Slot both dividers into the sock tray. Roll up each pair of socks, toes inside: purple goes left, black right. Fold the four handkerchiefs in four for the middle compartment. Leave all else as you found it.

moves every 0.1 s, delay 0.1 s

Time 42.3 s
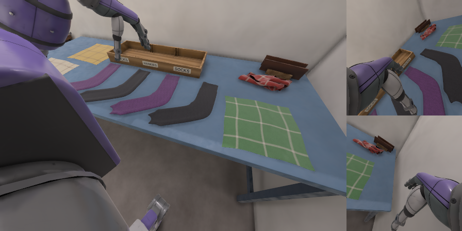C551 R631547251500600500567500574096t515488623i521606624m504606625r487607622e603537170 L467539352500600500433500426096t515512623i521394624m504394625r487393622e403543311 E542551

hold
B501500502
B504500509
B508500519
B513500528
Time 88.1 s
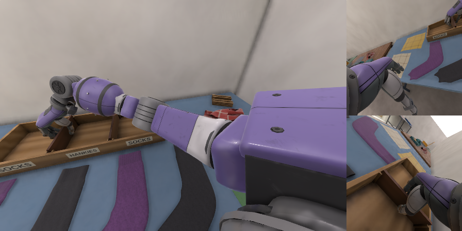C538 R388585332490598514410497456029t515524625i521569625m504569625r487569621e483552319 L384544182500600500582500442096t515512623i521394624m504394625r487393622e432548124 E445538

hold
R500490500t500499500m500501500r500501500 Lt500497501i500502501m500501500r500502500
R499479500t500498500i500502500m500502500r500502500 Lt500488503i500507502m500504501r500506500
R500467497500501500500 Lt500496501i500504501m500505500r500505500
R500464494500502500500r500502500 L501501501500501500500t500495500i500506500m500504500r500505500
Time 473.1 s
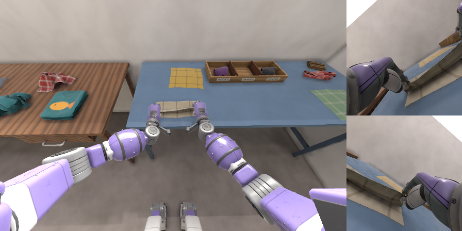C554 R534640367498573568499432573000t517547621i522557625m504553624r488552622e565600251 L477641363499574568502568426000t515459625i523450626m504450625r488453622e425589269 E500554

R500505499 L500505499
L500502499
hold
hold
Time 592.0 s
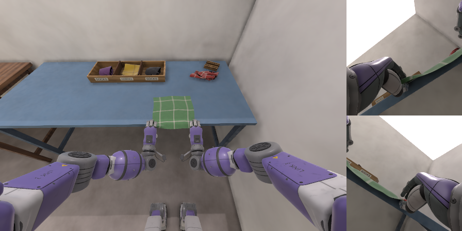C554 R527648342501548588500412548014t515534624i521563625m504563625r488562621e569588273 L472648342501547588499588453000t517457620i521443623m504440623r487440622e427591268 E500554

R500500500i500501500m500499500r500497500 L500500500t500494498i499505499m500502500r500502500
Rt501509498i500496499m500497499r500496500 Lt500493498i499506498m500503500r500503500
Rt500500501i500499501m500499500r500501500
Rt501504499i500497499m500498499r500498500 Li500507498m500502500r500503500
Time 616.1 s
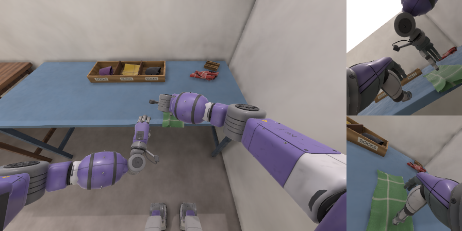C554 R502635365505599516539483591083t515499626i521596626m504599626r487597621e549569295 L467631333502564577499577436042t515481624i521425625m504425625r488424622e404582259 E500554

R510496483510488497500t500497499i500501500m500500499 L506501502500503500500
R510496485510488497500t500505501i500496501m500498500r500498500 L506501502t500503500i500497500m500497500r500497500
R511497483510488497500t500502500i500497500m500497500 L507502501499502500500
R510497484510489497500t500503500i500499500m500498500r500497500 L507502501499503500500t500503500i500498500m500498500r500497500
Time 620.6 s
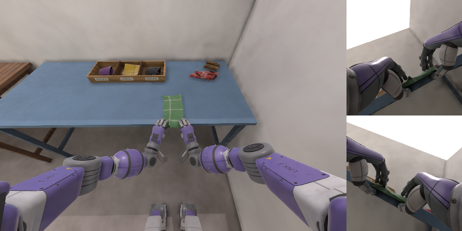C554 R510649343470546584492411546022t515529624i521565625m504567625r487565622e565589273 L488649343531546583491589455025t515473624i521433625m504433625r488434622e431593267 E500554

R500497499t500507499i500496499r500496500 L500497499t500497500i500504500m500505500r500504500
R500497499t501516496i500493498m500497499r500497500 L500497499t500495500i500504500
R500497498499500500500t502519494i500490497m500495498r500497500 L500497499t500497500i500501500m500501500r500504500
Rt501515495i500492498r500497500 L500497499t500491498i500504499m500502499
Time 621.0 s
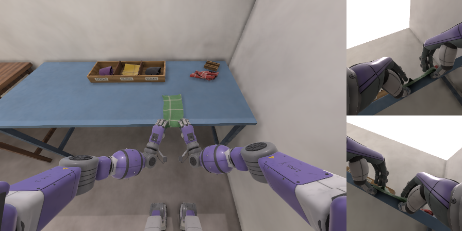C554 R510648342470546584492411546008t516537622i521558624m504563624r487561622e567588274 L488648342531546583491589454015t515469624i521439625m504439625r488439622e429592266 E500554

R500498499t500507498 L500498499499500500500t500497500i500504500m500504500r500504500
R500498499t499499501i500499500m500500501r500498500 L500498499t500497500
R500497499499500501500t500497501r500498500 L500498499t500499501i500503501m500504501r500504500
Ri500499500m500500501r500498500 L500498499499500500500t500497500i500504500m500505500r500505500
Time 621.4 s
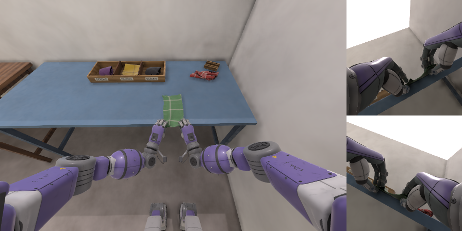C554 R510647342470547583492412547001t516542621i521556624m504561624r487558622e569587274 L488647341531547583491588454007t515464624i521443625m504443625r488443622e427592266 E500554

R500498499499500500500t500500501i500499500m500499500r500498500 L500498499t500496500i500505500m500505500r500505500
Rt500501500i500499500 Lt500496500i500506500m500506500r500506500
Rt500502500i500498500m500499500 Lt500496500i500505500m500505500r500506500
Rt500502499m500498500r500499500 Lt500495500i500507498m500505499
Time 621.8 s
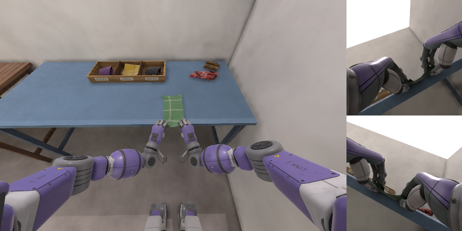C554 R510646341470548583493412548001t516541622i521556624m504560624r487556622e570587274 L488646341531547582491588453000t515461625i521447626m504449626r488450622e426591266 E500554

Rt500503499i500497499 Lt500493499m500504499
Rt500504499m500498500r500499500 Lt500493498
Ri500497499 Lt501485495i498509497m501505498
Rt500504499i500496499r500499500 Lt502478491i498514495m501507496
Rt500505499m500499500r500499500 Lt502476490i498515494m501508496
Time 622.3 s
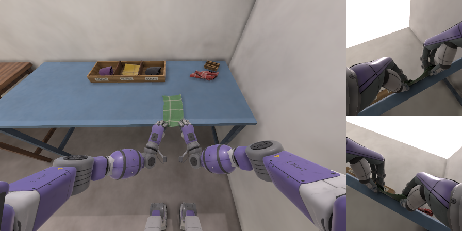C554 R510646341470548583493412548000t516542622i521555624m504558624r487555622e569587274 L488646341531547582491588453000t515462625i521449626m504451626r488453622e426591266 E500554

Ri499495498m500498499r500499500
Rt500506498r500499500
Ri499494499r500499500
Ri500494498r500499500
hold
Rt501506498i500494498m500498500r500499500
Rt501507498
R500495501499500500500i499493498 L500495501498500500500
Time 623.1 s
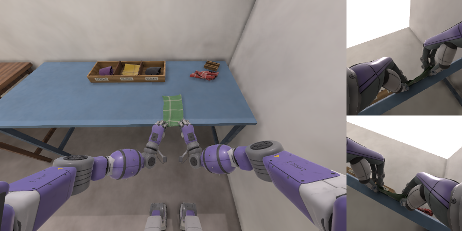C554 R510646341470548583493412548000t516542622i521555625m504556624r487552622e569587274 L488646341531547582491588453000t513461625i521450625m504451626r488453622e426591266 E500554

R500488502497499500500t500508497r500499500 L500488502497500500500
R500479503495499500500t500509497i499492497m500498500 L499479504495500500500
R500473504493500500500e524479511 L500473504493500499500
R500470505492500500500t501510496i500491497r500499500e524476512 L500469505492500499500e475482506
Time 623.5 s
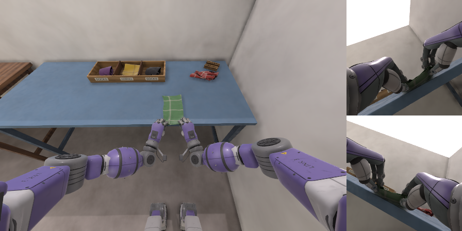C554 R510641342469551580492415551000t516542623i521555625m504555624r487551622e575583276 L488641342531551580491585449000t513461625i521450625m504451626r488453622e421589267 E500554

R500470505492500499500t501511496i499490497m500497499 L500470506492501500500
R500468507492500499500t501513495i499489496 L500469507492501501500
R500470507492499499500m500497499r500499500 L500470507492500502500
R500470507492499498500t501514494i499488495e516475508 L500469508492500502500
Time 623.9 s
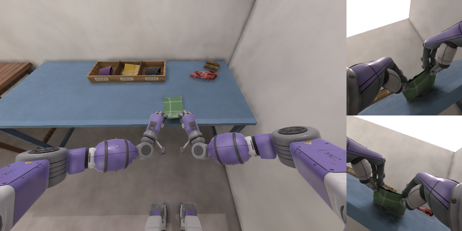C554 R510626344470562572491423563000t516542623i521555626m504554624r487551622e587571281 L488627344531562572490577437000t513461625i521450625m504451626r488453622e409580269 E500554

R500469508492500498500t501515494m500496498e514474509 L500469508491501502500
R500469508491500498500e512475509 L500469508491501501500
R500470508491499498500e512475508 L500470507491500501500
R500470508492499498500e510474508 L500470507492500502500
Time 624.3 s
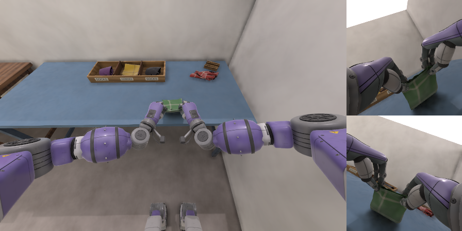C554 R510615347472571565489431571000t515543623i520555626m504553624r487550622e591563284 L489615347530571564488569429000t513461625i521450625m504451626r488453622e405573273 E500554

R500470507492500499500t502515494e507474507 L500470508492501502500e493474515
R500469506492500499500i500487495e507473507 L500470507492501502500e494473515
R500470506492499498500 L500471506492500502500e495475513
R500470506493499498500 L499470506492500502500e496476513
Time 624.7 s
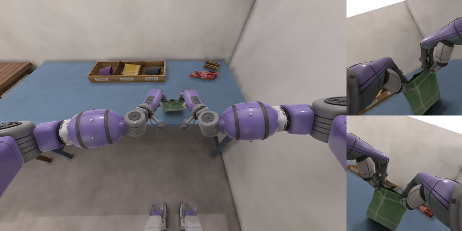C554 R510601350473580554487442580000t516543623i521555626m504553624r487550622e595548288 L489601350528580553485558420000t513461625i521450625m504451626r488453622e401560280 E500554

R500470506493500499500r500499500 L500470506493501501500e497476512
R500470506493500499500 L500470506493501501500e498476511
R500468506493500498500t501515493 L500468506493500502500e499474511
R500471506493500498500 L500471505493500502500e500475510
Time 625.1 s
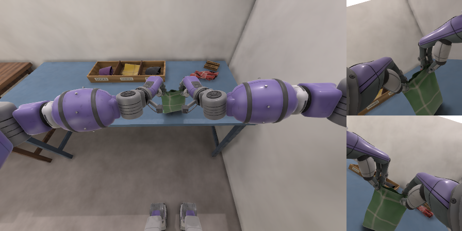C554 R510589352474585546485449585000t516543623i521555626m504553624r487549622e596539289 L489589352527585545484550415000t513461625i521450625m504451626r488453622e400552284 E500554

R499470506493500499500 L500470506493500501500e500474509
R500470504495500499500 L500470505495500501500e500476508
R500469503497499499500 L500469503497500501500
R500472501 L500472501
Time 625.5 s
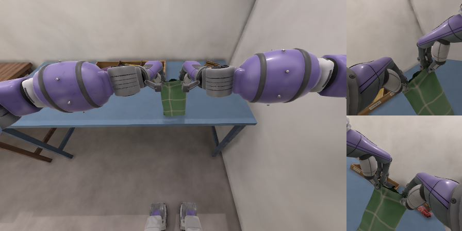C554 R510576354476589538484458589000t516543623i521555626m504552623r487549622e596527291 L489576354525589537483542411000t513461625i521450625m504451626r488453622e401541288 E500554

R500472501 L500472501
R500479500 L499479500
R500484500 L500484500
R501492500 L500491500
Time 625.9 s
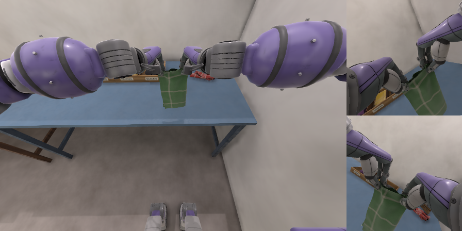C554 R510564354476590537483459590000t516543623i521555626m504552623r487549622e597520290 L488564354525590536482541410000t513461625i521450625m504451626r488453622e401535289 E500554

R501497501
R500499501
hold
hold
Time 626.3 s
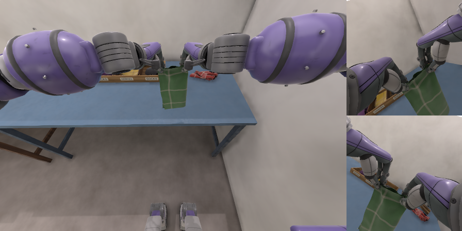C554 R510562354476590537483459590000t516543623i521555626m504552623r487549622e597520290 L489562354525590536482541410000t513461625i521450625m504451626r488453622e401534289 E500554

hold
hold
hold
hold
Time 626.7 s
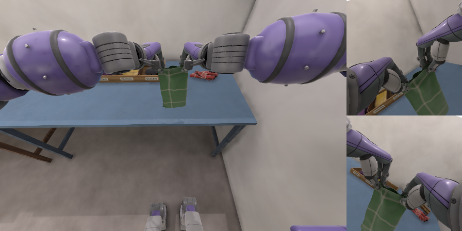C554 R510562354476590537483459590000t516543623i521555626m504552623r487549622e597520290 L489562354525590536482541410000t513461625i521450625m504451626r488453622e401534289 E500554

B502502500
B504505500
L499500501 B508508500
B511512500
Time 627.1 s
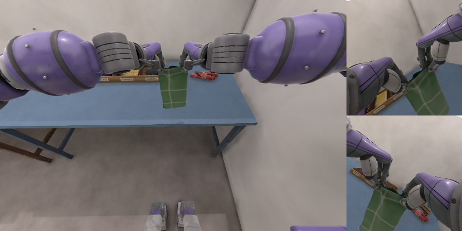C554 R510562354476590537483459590000t516543623i521555626m504552623r487549622e596520291 L488562354525590536483541410000t513461625i521450625m504451626r488453622e400534290 E500554

B514516500
B517519500
B520522500
B523525499
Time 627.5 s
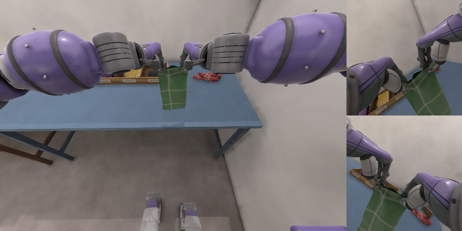C554 R510562354476590537483459590000t516543623i521555626m504552623r487549622e595520291 L488562354525590536483541410000t513461625i521450625m504451626r488453622e399534291 E500554

B524527499
B527530500
B528531500
B530533500
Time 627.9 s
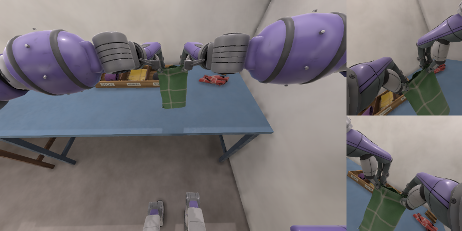C554 R510562354476590537483459590000t516543623i521555626m504552623r487549622e597520290 L488562354525590536483541410000t513461625i521450625m504451626r488453622e400534289 E500554

B532535500
B534536499
B534537499
B534538500
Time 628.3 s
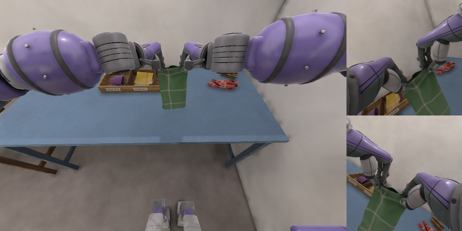C554 R510562354476590537483459590000t516543623i521555626m504552623r487549622e595520291 L489562354525590536483541410000t513461625i521450625m504451626r488453622e399534291 E500554

B534538500
B534538500
B534538499
B535538499
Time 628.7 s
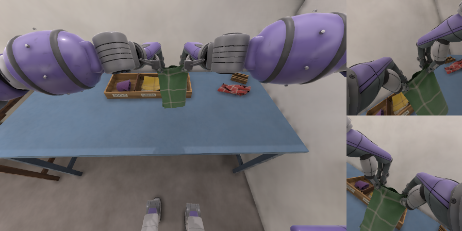C554 R510562354476590537483459590000t516543623i521555626m504552623r487549622e595520292 L488562354525590536482541410000t513461625i521450625m504451626r488453622e398534292 E500554

R500500500 B533536500
B532535500
B530533500
B529532499
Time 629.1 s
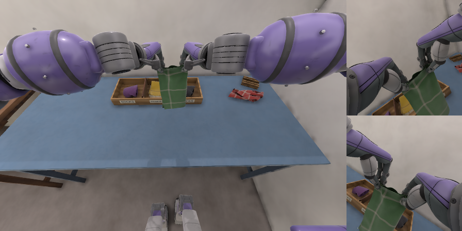C554 R510562354476590537483459590000t516543623i521555626m504552623r487549622e597520289 L489562354525590536483541410000t513461625i521450625m504451626r488453622e401534289 E500554

B527530499
B525527500
B523525500
B520522500
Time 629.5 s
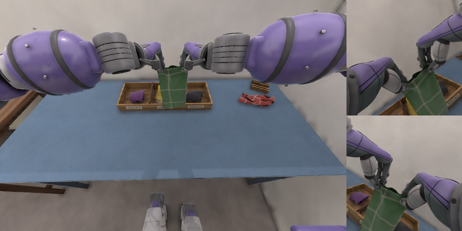C554 R510562354476590537483459590000t516543623i521555626m504552623r487549622e597520289 L489562354525590536483541410000t513461625i521450625m504451626r488453622e401534289 E500554

B517519500
B514516500
B511512500
B509509500
